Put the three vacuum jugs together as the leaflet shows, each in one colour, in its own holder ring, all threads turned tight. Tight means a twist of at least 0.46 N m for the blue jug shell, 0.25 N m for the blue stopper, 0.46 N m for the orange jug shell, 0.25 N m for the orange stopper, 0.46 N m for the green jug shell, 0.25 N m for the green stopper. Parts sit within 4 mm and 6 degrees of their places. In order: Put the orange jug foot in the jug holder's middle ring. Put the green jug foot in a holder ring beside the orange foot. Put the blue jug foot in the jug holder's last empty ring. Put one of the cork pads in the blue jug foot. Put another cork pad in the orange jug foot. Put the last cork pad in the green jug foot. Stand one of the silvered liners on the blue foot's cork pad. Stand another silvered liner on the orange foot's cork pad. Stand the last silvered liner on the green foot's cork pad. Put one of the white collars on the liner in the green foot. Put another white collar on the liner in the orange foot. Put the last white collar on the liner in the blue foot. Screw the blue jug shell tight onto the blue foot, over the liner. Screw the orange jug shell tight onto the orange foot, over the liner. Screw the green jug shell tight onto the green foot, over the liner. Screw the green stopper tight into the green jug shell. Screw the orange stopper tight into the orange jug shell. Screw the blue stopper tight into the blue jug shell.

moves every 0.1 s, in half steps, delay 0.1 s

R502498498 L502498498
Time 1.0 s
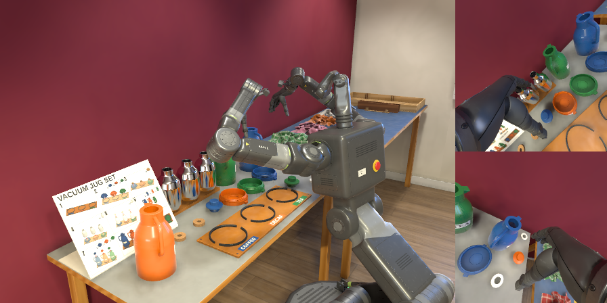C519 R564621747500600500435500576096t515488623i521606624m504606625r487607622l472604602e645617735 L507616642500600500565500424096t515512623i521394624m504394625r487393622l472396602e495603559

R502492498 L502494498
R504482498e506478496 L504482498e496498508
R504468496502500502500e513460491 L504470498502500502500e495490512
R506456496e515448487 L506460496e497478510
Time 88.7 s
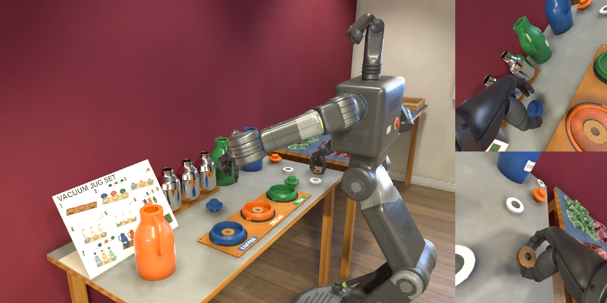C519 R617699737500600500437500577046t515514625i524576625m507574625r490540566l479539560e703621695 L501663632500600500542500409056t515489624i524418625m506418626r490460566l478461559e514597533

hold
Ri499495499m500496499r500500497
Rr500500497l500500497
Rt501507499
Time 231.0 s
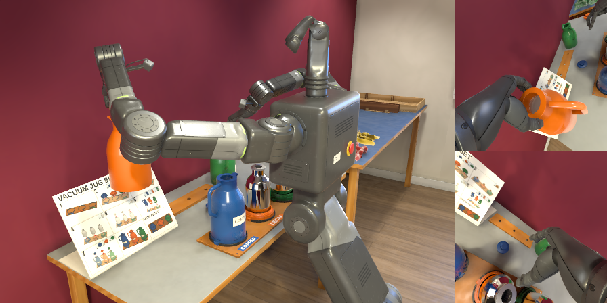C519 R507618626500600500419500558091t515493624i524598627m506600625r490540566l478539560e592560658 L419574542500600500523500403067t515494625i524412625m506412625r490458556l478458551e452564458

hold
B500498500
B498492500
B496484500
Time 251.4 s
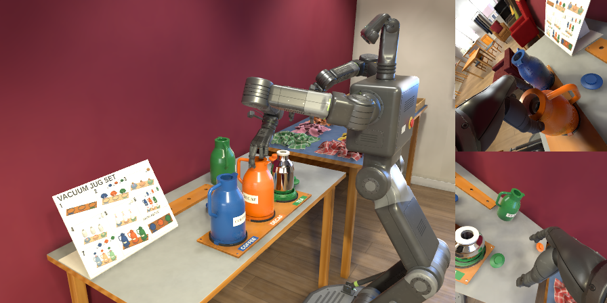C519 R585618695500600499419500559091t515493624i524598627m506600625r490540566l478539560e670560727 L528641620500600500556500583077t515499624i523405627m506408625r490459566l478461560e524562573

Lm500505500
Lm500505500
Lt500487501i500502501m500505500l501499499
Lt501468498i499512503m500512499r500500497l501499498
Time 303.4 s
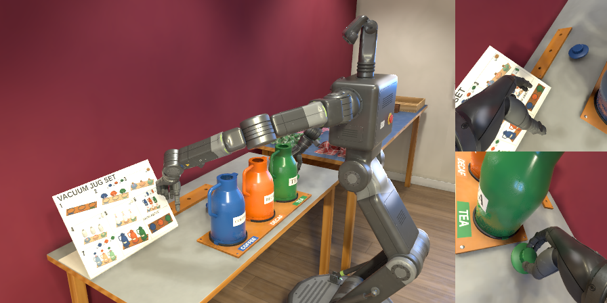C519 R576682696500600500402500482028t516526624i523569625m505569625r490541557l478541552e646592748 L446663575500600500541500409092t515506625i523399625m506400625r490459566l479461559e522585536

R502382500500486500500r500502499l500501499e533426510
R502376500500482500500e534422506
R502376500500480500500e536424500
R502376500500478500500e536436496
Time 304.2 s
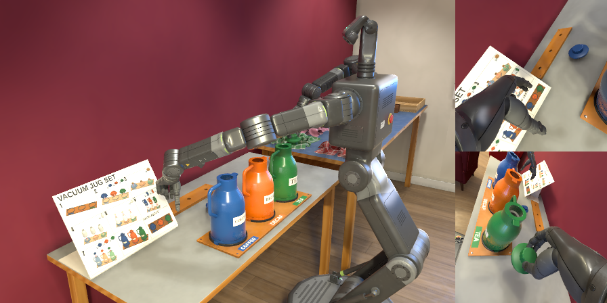C519 R576633695500600500410500457028t515526624i523569625m505569625r490543556l478542551e659564749 L446663575500600500541500409092t515506625i523399625m506400625r490459566l479461559e523585536

R471404444498478500500e453448485
R459438421500480500500e417452481
R452474407500482500500e391462473
R450502403500484500500e384472467
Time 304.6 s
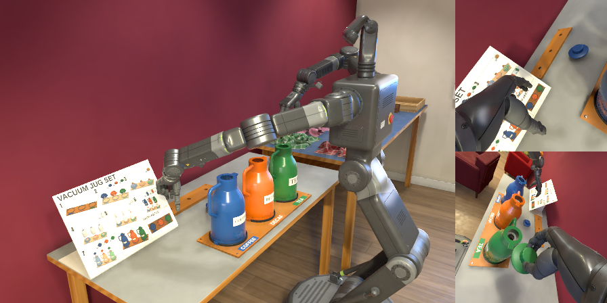C519 R569617682500600500418500443028t515526624i523569625m505569625r490543556l478542551e650553746 L446663575500600500541500409092t515506625i523399625m506400625r490459566l479461559e522585536

R457510415498488500500e400482466
R470510438498492500500
R483506459
R493502482500498502500
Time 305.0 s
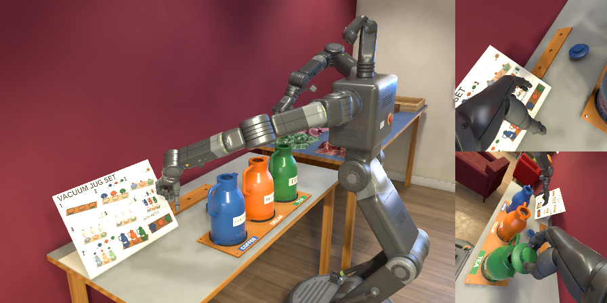C519 R560619665501600500422501437028t515526624i523569625m505569625r490543556l478542551e630548739 L446663575500600500541500409092t515506625i523399625m506400625r490459566l479461559e523585536

hold
hold
hold
R502498500
hold
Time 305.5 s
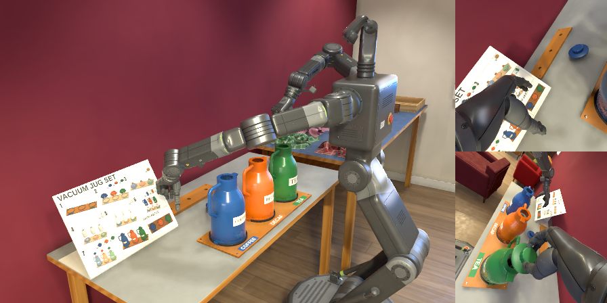C519 R559619664500600500423500436028t515526624i523569625m505569625r490543556l478542551e627548737 L446663575500600500541500409092t515506625i523399625m506400625r490459566l479461559e523585536

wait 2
R504510500
R506524498
R506536496
R506540496
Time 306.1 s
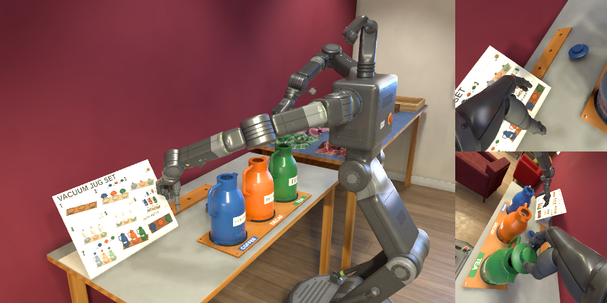C519 R560621664500600500423500436028t515526624i523569625m505569625r490543556l478542551e626549738 L446663575500600500541500409092t515506625i523399625m506400625r490459566l479461559e523585536

R506538496e484512497
R504534498
R504524500
R502516500
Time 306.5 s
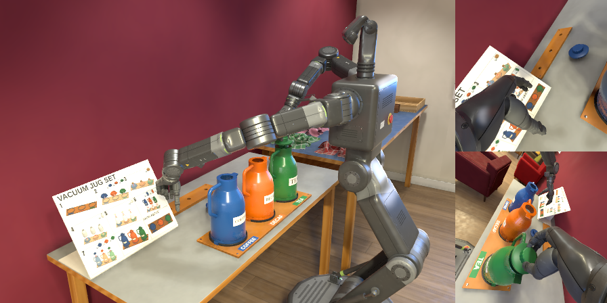C519 R560629663500600500423500436028t515526624i523569625m505569625r490543556l478542551e623553737 L446663575500600500541500409092t515506625i523399625m506400625r490459566l479461559e523585536

R504508500
hold
hold
R504502500500526500500
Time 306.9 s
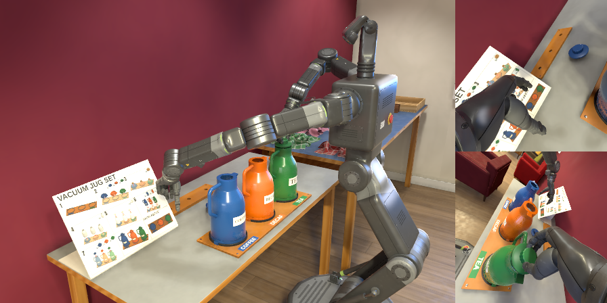C519 R560631663500600500423500436028t514525624i523568625m504569625r490543556l478542551e622554738 L446663575500600500541500409092t515506625i523399625m506400625r490459566l479461559e523585536

R504502500500554498500e488524501
R504504500502578498500e470554498
R504502500502596500500
R504502500500608502500
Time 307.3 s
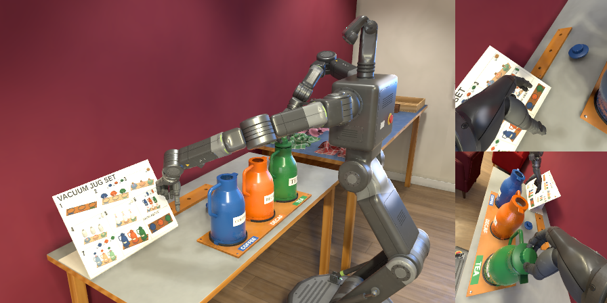C519 R560632663501600500407501464028t512525624i524568625m504569625r490543556l478542551e620559738 L446663575500600500541500409092t515506625i523399625m506400625r490459566l479461559e523585536

R502502500500614502500e406516438
R502502500502616500500
R502502500502616498500e404496408
R504502502502618498500e416498407
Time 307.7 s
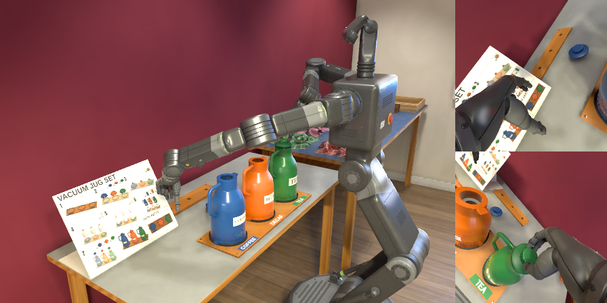C519 R560632663499600499408500540028t512525624i524568625m505569625r490543556l478542551e604564728 L446663575500600500541500409092t515506625i523399625m506400625r490459566l479461559e523585536

R504500502502616498500t508540483e434474410
R506500500502600498500e453466423
R506500500502580500500e467502452
R506500500500548500500
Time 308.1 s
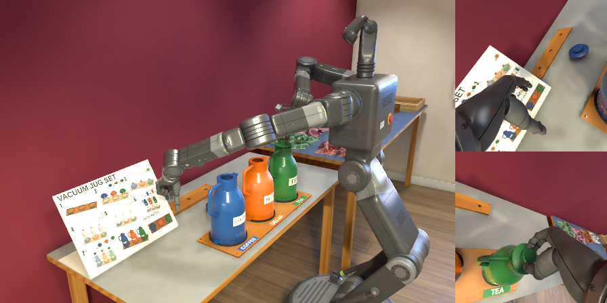C519 R559632663500600500463500593028t513525624i524568625m505569625r490543556l478542551e591560711 L446663575500600500541500409092t515506625i523399625m506400625r490459566l479461559e523585536

R506500500500520498500e490524493
hold
hold
R506498500500500500500t506535486i497481494m501482493
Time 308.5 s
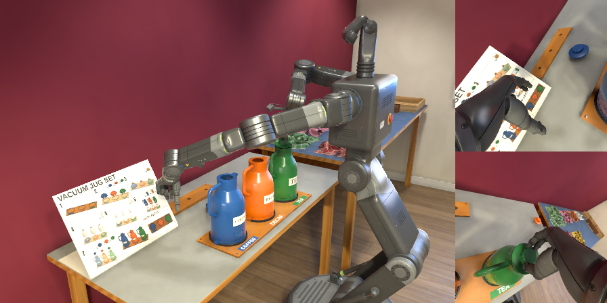C519 R559632663500600500484500599028t514525624i524568625m505569625r490543556l478542551e589564709 L446663575500600500541500409092t515506625i523399625m506400625r490459566l479461559e523585536

R506496502t502516496i499492498m501492498
Rt500499500i500501500m499500500
R504496500500496500500m499501500
R504498500500476500500t500499500i500502500m499502500e506466496
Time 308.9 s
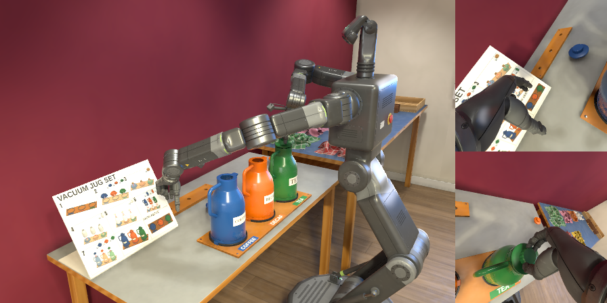C519 R560632663500600500484500599032t514523624i524569625m505570625r490543556l478542551e589563709 L446663575500600500541500409092t515506625i523399625m506400625r490459566l479461559e523585536

R504498500500450500500t500499500i500502500m500502500
R504498502500420500500t500496500i500504500m500504500e530460528
R504498502498400500500t500489500i500511500m501510500r500500503l500499501e546484559
R502498502500390500500t501490500i500511500r500498506l500498503
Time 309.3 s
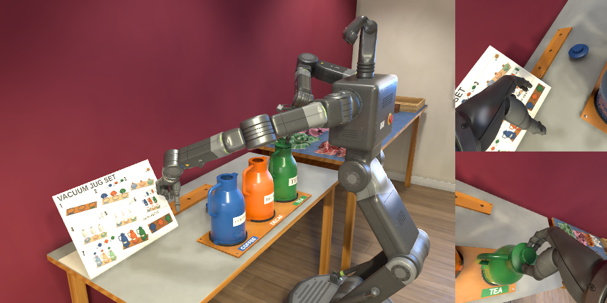C519 R560632663500600500445500583038t514520624i524573625m504574625r490543556l478542551e592557712 L446663575500600500541500409092t515506625i523399625m506400625r490459566l479461559e523585536

R502498502500388500500t501494500i500506500m501505500r500496505l500498505
R502498500500386500500t501499500i499500500m501501500r500498505e583496579
R502498500498386500500i500498500r500501503l502498503
R504498500498392502500r500501503l501499503e584494559
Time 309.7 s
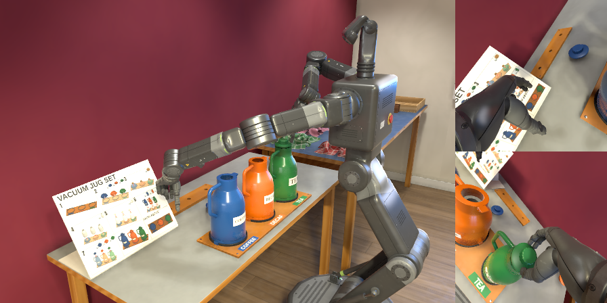C519 R560632663501600501402501518053t515512624i523581625m506581625r490540562l478540556e606556727 L446663575500600500541500409092t515506625i523399625m506400625r490459566l479461559e523585536

R504496502498398502500r500500502
R502496502498414500500l500500502
R500496500498432500500r500499501l500500502
R500498500498444500500e507466490
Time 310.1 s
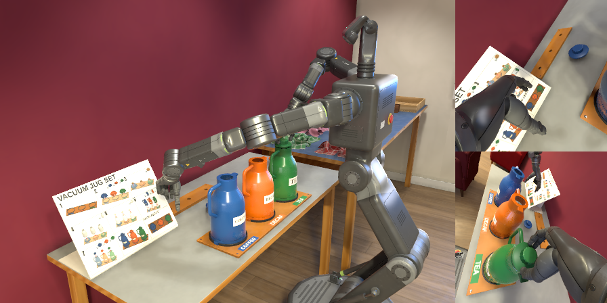C519 R560632663501600501412501453053t515513624i524580625m506581625r490541565l479539558e620553736 L446663575500600500541500409092t515506625i523399625m506400625r490459566l479461559e523585536

R500498502498448502500r500500501
R500496502498448502500e501526510
R500498502500444502500e502576528
R504500502500440500500e498604530
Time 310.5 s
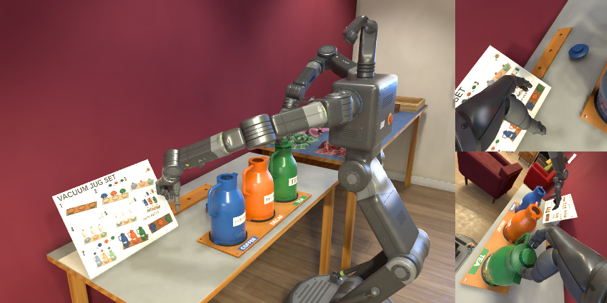C519 R560632663500600500435500424053t515513624i524580625m506581625r490540566l478539560e621551736 L446663575500600500541500409092t515506625i523399625m506400625r490459566l479461559e523585536

R504498500498438500500e489606517
R504498500500426500500e476610502
R502500500500408500500
R502500500500406500500
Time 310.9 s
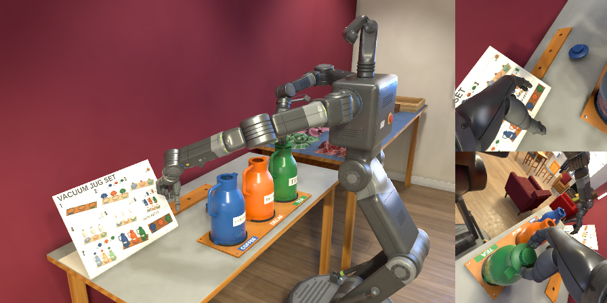C519 R560632663500600500479500402053t515513624i524580625m506581625r490540566l478539560e620572740 L446663575500600500541500409092t515506625i523399625m506400625r490459566l479461559e523585536

R502498498500418500500
R504498500500446500500
R504498500500476500500
hold
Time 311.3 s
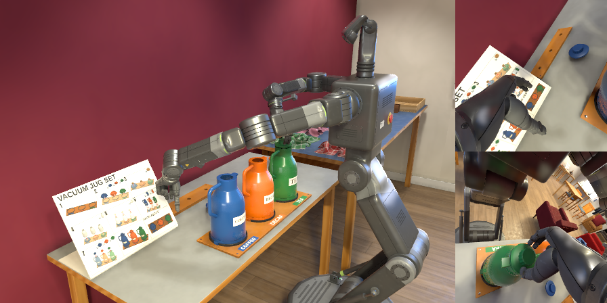C519 R560632663500600500528499404053t515513624i524580625m506581625r490540566l478539560e610580734 L446663575500600500541500409092t515506625i523399625m506400625r490459566l479461559e523585536

hold
hold
Rt500504500i500497500m500497500
Rt500505500i500495500m500495500
